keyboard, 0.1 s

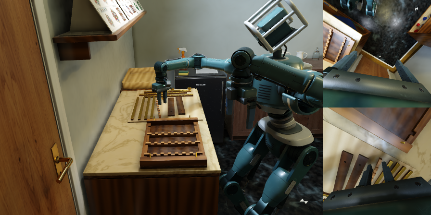R -22 591 1465, 0 100 -1, -77 -1 -64, 28. L 248 408 836, 1 100 0, 32 0 -95, 110. Base. Camera 708, -2 39 92, 100 4 0

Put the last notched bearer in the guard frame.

R> a5 w22 e5
